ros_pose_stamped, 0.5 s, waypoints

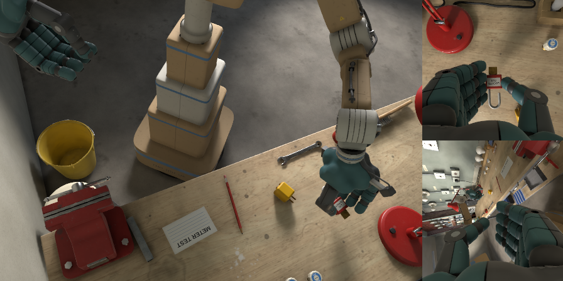R 542 -88 1213, 0 87 -49, 0 -49 -87, 14, tips 0 -21 180, 43 19 184, 14 19 184, -14 19 184, -43 19 184. L 521 619 982, 19 37 -91, 81 -59 -7, 32, tips 0 33 180, 43 -24 183, 14 -24 183, -14 -25 183, -43 -24 183. Camera 916 290 1707, -51 -7 -86, -34 93 13
right_pose: {position: {x: 0.5417, y: -0.0880, z: 1.2134}, orientation: {x: -0.864, y: -0.001, z: 0.001, w: 0.504}}
right_gripper: {position: 0.0139}
right_thumb: {thumb_x: 0.0000, thumb_y: -0.0211, thumb_z: 0.1804}
right_index: {index_x: 0.0427, index_y: 0.0186, index_z: 0.1838}
right_middle: {middle_x: 0.0142, middle_y: 0.0186, middle_z: 0.1838}
right_ring: {ring_x: -0.0142, ring_y: 0.0186, ring_z: 0.1838}
right_little: {little_x: -0.0427, little_y: 0.0186, little_z: 0.1838}
left_pose: {position: {x: 0.5205, y: 0.6186, z: 0.9817}, orientation: {x: -0.874, y: -0.436, z: -0.173, w: 0.127}}
left_gripper: {position: 0.0321}
left_thumb: {thumb_x: 0.0000, thumb_y: 0.0335, thumb_z: 0.1800}
left_index: {index_x: 0.0427, index_y: -0.0244, index_z: 0.1829}
left_middle: {middle_x: 0.0142, middle_y: -0.0244, middle_z: 0.1829}
left_ring: {ring_x: -0.0142, ring_y: -0.0245, ring_z: 0.1829}
left_little: {little_x: -0.0427, little_y: -0.0244, little_z: 0.1829}

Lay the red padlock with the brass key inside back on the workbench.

right_pose: {position: {x: 0.5415, y: -0.0880, z: 1.2134}, orientation: {x: -0.864, y: -0.001, z: 0.002, w: 0.504}}
right_gripper: {position: 0.0133}
right_thumb: {thumb_x: 0.0000, thumb_y: -0.0213, thumb_z: 0.1803}
right_index: {index_x: 0.0427, index_y: 0.0182, index_z: 0.1834}
right_middle: {middle_x: 0.0142, middle_y: 0.0186, middle_z: 0.1839}
right_ring: {ring_x: -0.0142, ring_y: 0.0185, ring_z: 0.1835}
right_little: {little_x: -0.0427, little_y: 0.0182, little_z: 0.1834}
left_pose: {position: {x: 0.5255, y: 0.6271, z: 0.9439}, orientation: {x: -0.894, y: -0.436, z: -0.075, w: 0.072}}
left_gripper: {position: 0.0174}
left_thumb: {thumb_x: 0.0000, thumb_y: 0.0086, thumb_z: 0.1721}
left_index: {index_x: 0.0427, index_y: -0.0135, index_z: 0.1796}
left_middle: {middle_x: 0.0142, middle_y: -0.0134, middle_z: 0.1789}
left_ring: {ring_x: -0.0142, ring_y: -0.0118, ring_z: 0.1781}
left_little: {little_x: -0.0427, little_y: -0.0135, little_z: 0.1796}
